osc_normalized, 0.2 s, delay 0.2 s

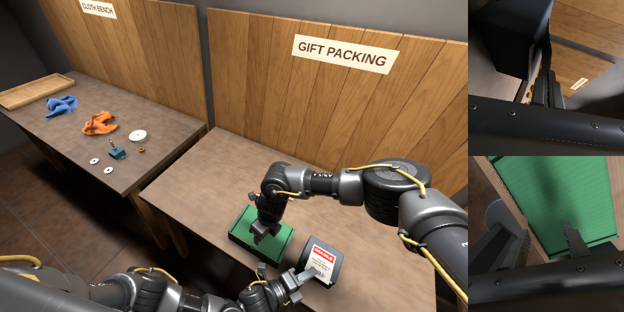R 463 7 111, -3 3 -100, 86 -51 -4, 50. L 390 -160 103, 64 -76 -13, 13 -6 99, 0. Base. Head 15 45. Camera 129 21 820, 68 18 -71, 26 -97 0

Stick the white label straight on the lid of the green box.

[0.110, -0.013, 0.064, 0.003, -0.047, -0.399, 0.19, 0.094, 0.245, 0.018, -0.008, -0.001, 0.007, 1.00, 0.000, 0.000, 0.000, 0.000, 0.000]
